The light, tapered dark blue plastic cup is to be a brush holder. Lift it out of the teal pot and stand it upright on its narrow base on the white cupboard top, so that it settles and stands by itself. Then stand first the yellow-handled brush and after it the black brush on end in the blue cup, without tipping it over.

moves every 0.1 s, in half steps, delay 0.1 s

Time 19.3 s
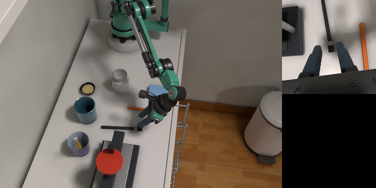C553 R498699374444583503506500600026

hold
hold
R490514500
R478530501500502500500
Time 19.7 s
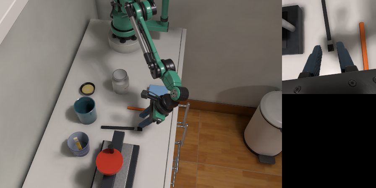C553 R498699374443582503505500600026

R470544502
R466548503500502500500
R470542502
R480530500
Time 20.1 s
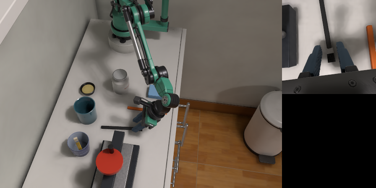C553 R491709374443582504507500600026

R490516500
R496504501
hold
R500500500502500500492
hold
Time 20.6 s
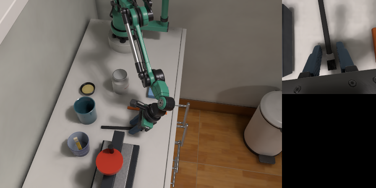C553 R490711374443582504507500600026

R500500500500500500500
hold
hold
R500500500500500500492
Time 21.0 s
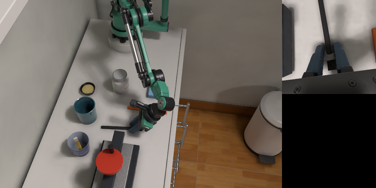C553 R490711374443582504507500600018

hold
R500500500500500500495
hold
R500500500500500500495
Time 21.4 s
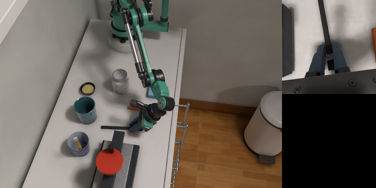C553 R490711374443582504507500600013

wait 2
R498472498495502497500
R493444495490506490500
R481432490477514476500
R472432481462522465500
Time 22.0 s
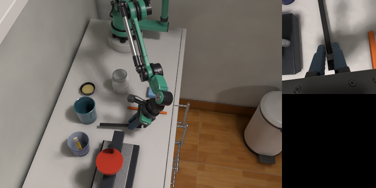C553 R489704373447585501510504599013

R467432478454530456500
R466436476452534455500
R466440476452536457500
R465442477455538458500
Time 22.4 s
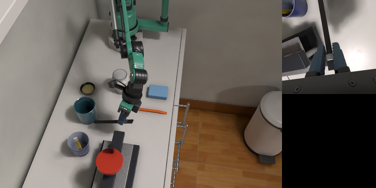C553 R482690369473594481536528589013

R465446477455540458500
R461448478455542458500
R456450476455542458500
R456454476457542462500
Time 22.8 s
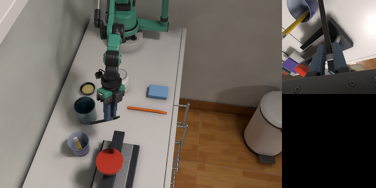C553 R475679364492589455569537562013

R450458478455544462500
R448464478455542462500
R442470477455542462500
R441478480460538465500
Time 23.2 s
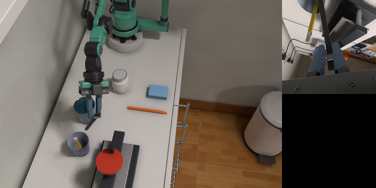C553 R464670359498572431592528526013

R450488484470530474500
R461496490478522482500
R480500494488512492500
hold
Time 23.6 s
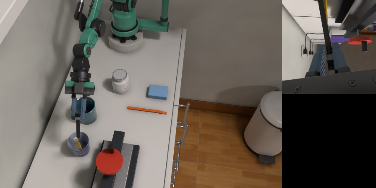C553 R455668356494557418599514503013

R500500500
hold
R500504500
R504526499
R510550500
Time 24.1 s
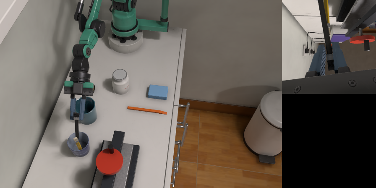C553 R454669356493557418599514502013

R515564501
R515570501
R513556501
R508538500
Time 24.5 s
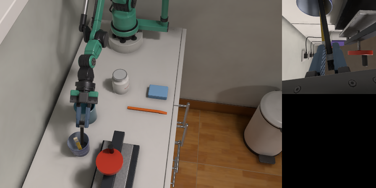C553 R457682356493556418599514502013

R504518501
R500506500
hold
hold
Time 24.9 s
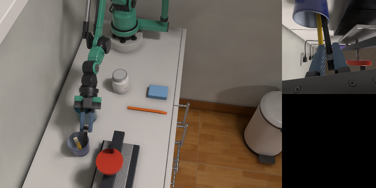C553 R458686356493557418599514502013

R500500500500500500511
hold
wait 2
R501498504
R502490520
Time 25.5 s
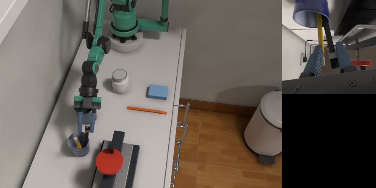C553 R458686356493557418599514502024

R502480540502500500500
R504464558506498501500
R505454564511496504540
R505454552514496507540
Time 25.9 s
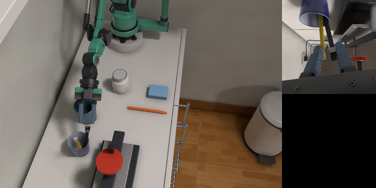C553 R458681364494558419599514503024

R503462534516496507540
R501478516511498504540
R501492504504500501529
hold
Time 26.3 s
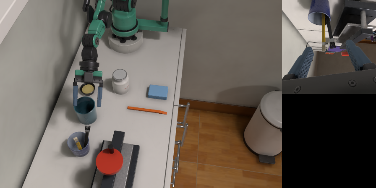C553 R459674372493566425598518507065

hold
R500500500
hold
hold
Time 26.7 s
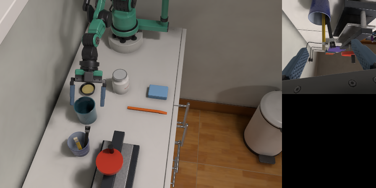C553 R459674372493566425598518506076

hold
hold
hold
hold
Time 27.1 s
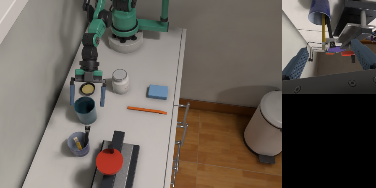C553 R459674372493566425598518506076

done
